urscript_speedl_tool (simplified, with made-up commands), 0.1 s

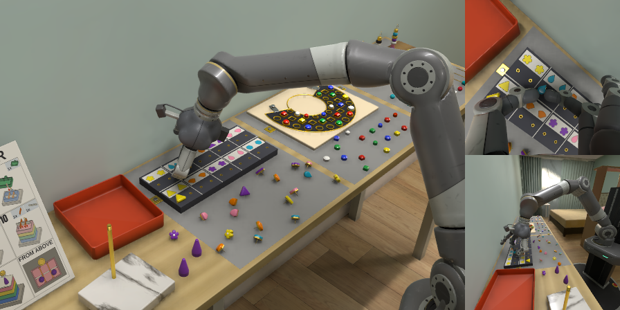R -81 897 1171, -33 94 12, 12 -9 99, 8, tips 0 -18 158, 30 113 166, 0 13 160, -30 113 166. Base. Camera 939, 3 59 81, 100 -5 0

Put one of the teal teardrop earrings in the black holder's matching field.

speedl(in_tool([-0.012, 0.006, 0.024, 0.00, -0.04, 0.00]), a=5)
rq_move(255)
set_thumb([0.000, 0.000, 0.000])
set_index([0.000, 0.000, 0.000])
set_middle([0.000, 0.000, 0.000])
set_ring([0.000, 0.000, 0.000])
set_base([0.000, 0.000, 0.00])
